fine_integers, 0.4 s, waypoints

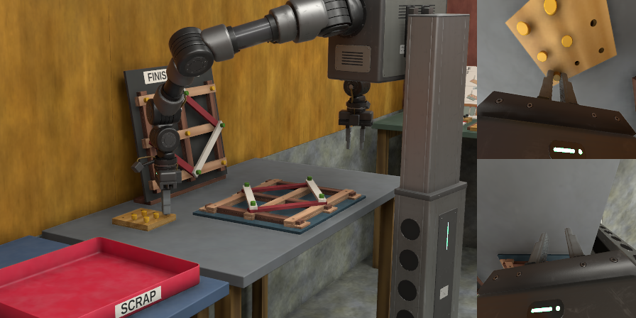R 300 -220 933, 0 0 -100, -91 -42 0, 33. L 435 526 835, 0 0 -100, 84 -54 0, 14. Base. Camera -1155 1900 1432, 67 -71 -21, -73 -69 0
30017,-21959,93253,26485,-16871,-13,3334,43465,52571,83493,-27536,-15064,-8,1405,0,0,0

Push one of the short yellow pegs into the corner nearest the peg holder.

30023,-21959,93250,26496,-16881,-9,3334,43140,51714,86686,-27531,-15063,-33,0,-1,0,-1
